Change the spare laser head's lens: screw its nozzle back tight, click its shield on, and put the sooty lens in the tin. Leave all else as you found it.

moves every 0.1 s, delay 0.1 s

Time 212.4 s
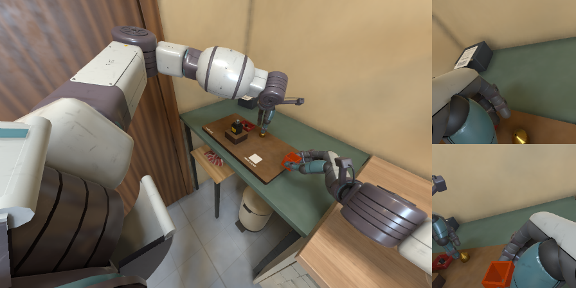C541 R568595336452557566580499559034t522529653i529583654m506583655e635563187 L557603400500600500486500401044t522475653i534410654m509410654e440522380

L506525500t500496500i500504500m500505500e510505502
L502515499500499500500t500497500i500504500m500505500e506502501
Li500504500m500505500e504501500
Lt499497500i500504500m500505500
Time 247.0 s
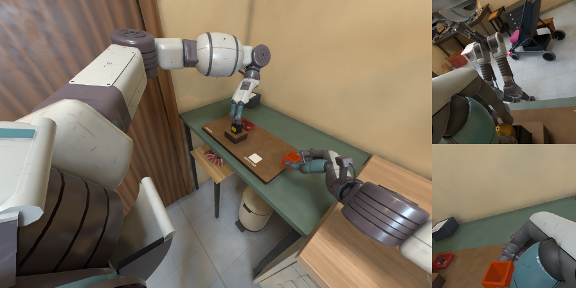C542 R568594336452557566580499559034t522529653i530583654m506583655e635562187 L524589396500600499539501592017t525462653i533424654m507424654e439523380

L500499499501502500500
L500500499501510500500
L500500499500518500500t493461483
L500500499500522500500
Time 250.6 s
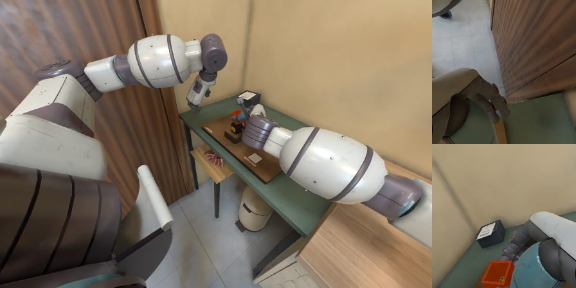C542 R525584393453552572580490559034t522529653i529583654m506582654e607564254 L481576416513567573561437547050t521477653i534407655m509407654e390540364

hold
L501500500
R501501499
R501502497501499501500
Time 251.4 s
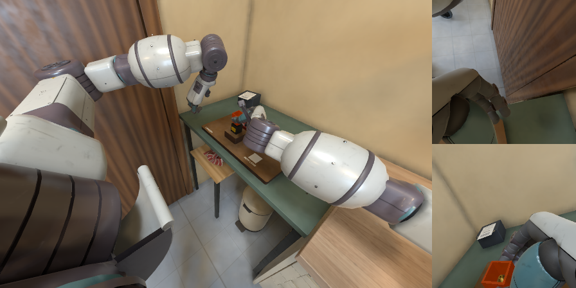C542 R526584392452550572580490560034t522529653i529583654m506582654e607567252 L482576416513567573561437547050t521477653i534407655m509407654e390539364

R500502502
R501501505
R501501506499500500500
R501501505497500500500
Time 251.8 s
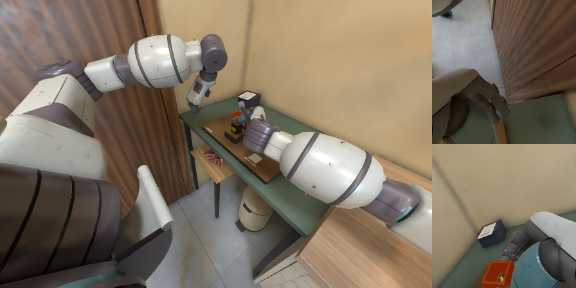C541 R526585393452550572580490560034t522529653i529583654m505582654e607567253 L482576416513567573561437547050t521477653i534407655m509407654e390539364

R501501504495500500500e499487505
R501502505494500501500e499484506
R501502504494501501500
R501504502495501501500
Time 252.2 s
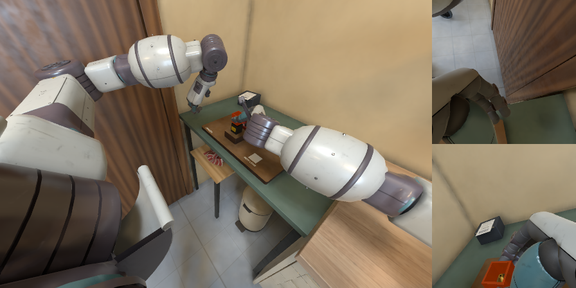C541 R526585394452554569579494560034t522529653i529583654m505582654e607563255 L482576416513567573561437547050t521477653i534407655m509407654e390539364

R500503501
R500503500499500500500
hold
hold
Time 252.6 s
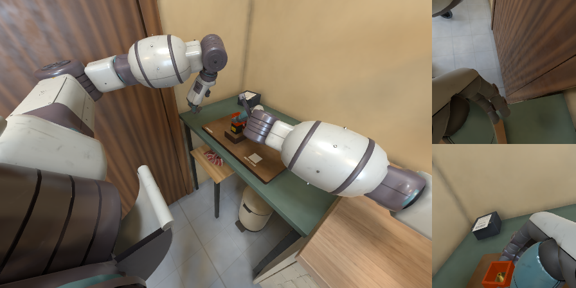C542 R526586394451557566580498560034t522529653i529583654m505582655e607561255 L482576416513567573561437547050t521477653i534407655m509407654e390539364

hold
R500503500t503541485i500474490m501486495e498499499 Le499494499
R500505500t504543485i500473490m501485495
R500507500t503543484
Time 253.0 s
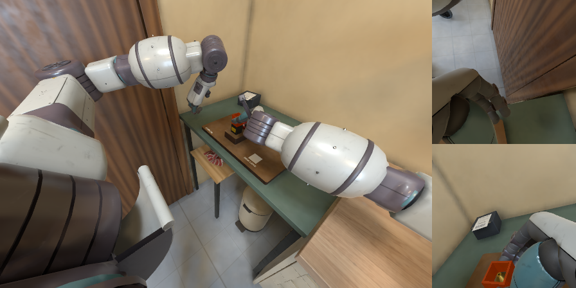C542 R526588394452557567580497560033t522529653i529583654m505582655e607562255 L482578417513567573561436547050t521477653i534407655m509407654e390540364

R500510501
R500512502i500472490
R500514502t503543484i500473490m501485494
R500516502
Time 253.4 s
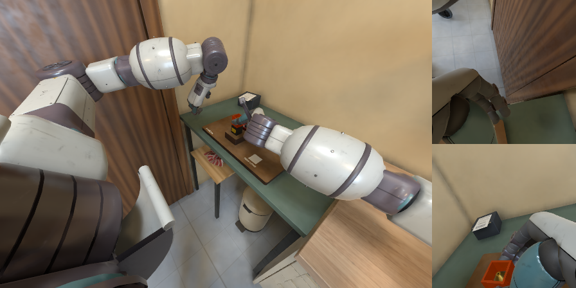C541 R527589394451556567580497560033t524529653i529583654m506582655e607564255 L482578417513567573561437547050t521477653i534407655m509407654e391540365

R500517502
R500512503e498502502
R500506503e499495503
R500502503
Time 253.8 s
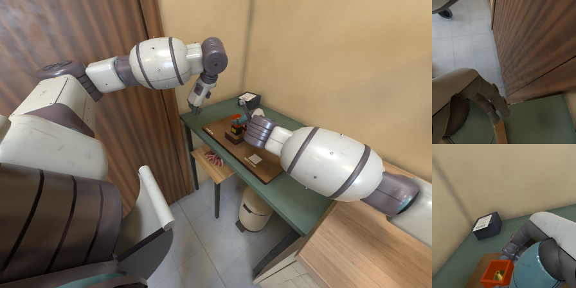C541 R527589394451556567579496561033t524530653i530583654m507582654e607564255 L482578417513567573561437547050t521477653i534407655m509407654e391540365

R500498502
R500497502
hold
hold
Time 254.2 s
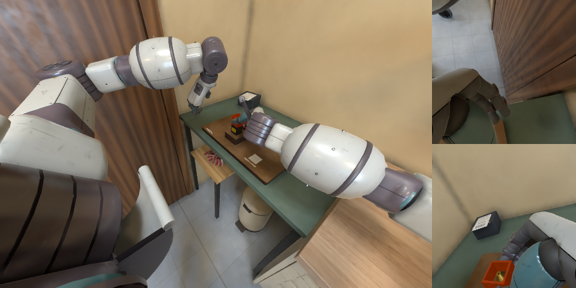C542 R526588394452557566580497560033t522530653i529583654m506583655e607562255 L482578417513567573561437547050t521477653i534407655m509407654e390540364

hold
R500500500t502523494i500486496m500492497 L500500500
R500501500t501500500i500499500m500499500
Rt500499500i500501500m500501500
R500502500
Rt500501500i500501500m500501500
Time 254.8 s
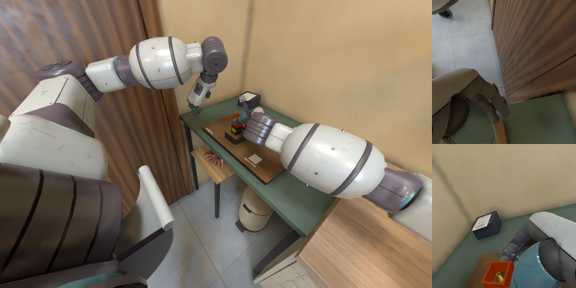C542 R526588394451557566580497560037t522527653i529584655m506583655e607562255 L482578417513567573561437547050t521477653i534407655m509407654e390540364

Rt500500499i500501500m500501500
Rt500497500i500505500m500506500
R501499499t499494500i500509500m500509500
R505494493t499491500i500511500m500511500
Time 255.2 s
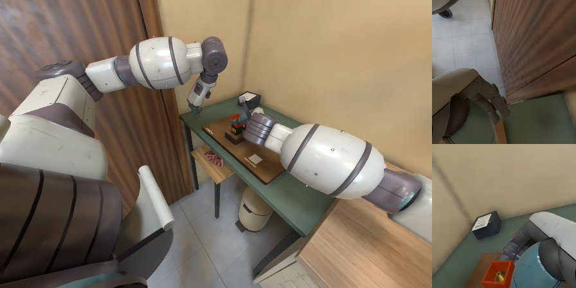C542 R526589394452557567580497560040t522525653i529587655m506586655e607563255 L482578417513567573561437547050t521477653i534407655m509407654e390540364

R511486486t499491500i500511500m500510500e512491488
R517475477t500493500i500508500m500508500e520481480
R522465471t500497500e524474475
R524460467e526472470
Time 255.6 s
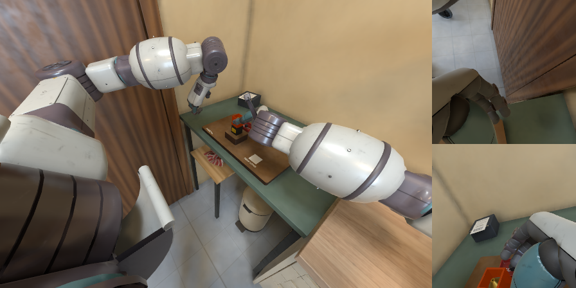C542 R530583388452557567580497560063t521516653i529600655m506599655e611559250 L482578417513567573561437547050t521477653i534407655m509407654e390540364

R524460467e524473469
R519468474e519477473
R512479483
R505490492
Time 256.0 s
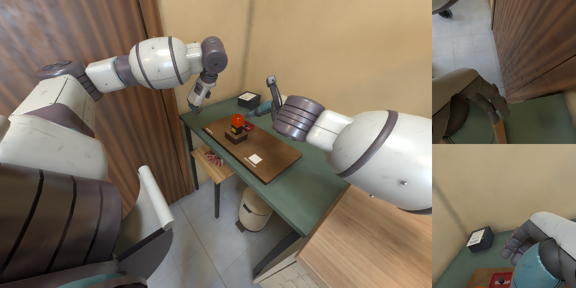C541 R539568376452556567580497560066t521515653i529601655m506601655e621549239 L482578417513567573561437547050t521477653i534407655m509407654e390540364

hold
hold
R501500501
hold
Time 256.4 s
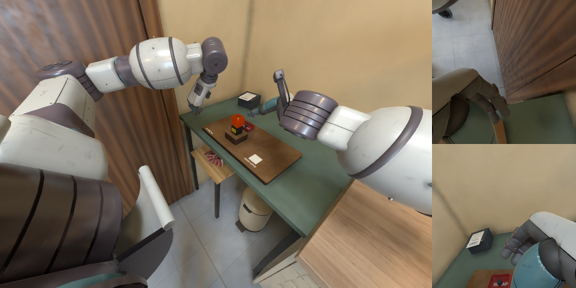C542 R541566374452557567580497560066t521515653i529601655m506601655e622547236 L482578417513567573561437547050t521477653i534407655m509407654e390540364

hold
hold
hold
hold
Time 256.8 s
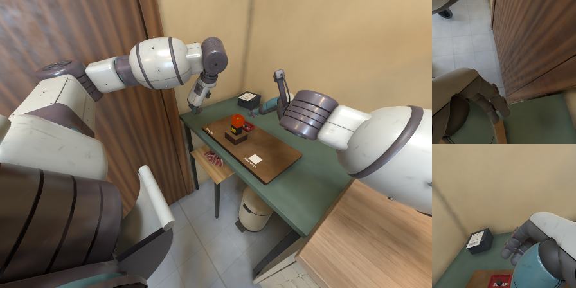C542 R541566374452557567580497560066t521515653i529601655m506601655e622547236 L482578417513567573561437547050t521477653i534407655m509407654e390540364

hold
hold
hold
hold
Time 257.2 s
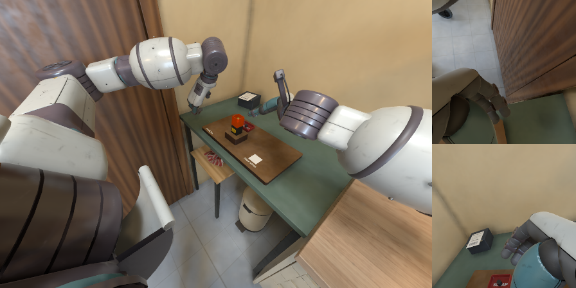C542 R541566374452557567580497560066t521515653i529601655m506601655e622547236 L482578417513567573561437547050t521477653i534407655m509407654e390540364

hold
hold
hold
hold
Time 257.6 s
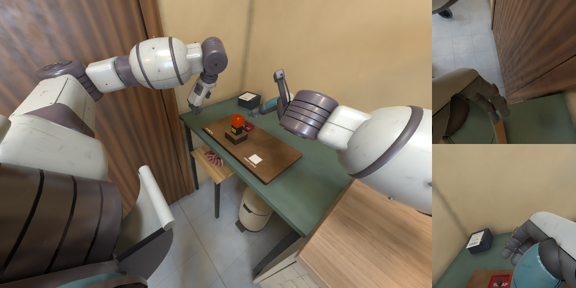C542 R541566374452557567580497560066t521515653i529601655m506601655e622547236 L482578417513567573561437547050t521477653i534407655m509407654e390540364

done
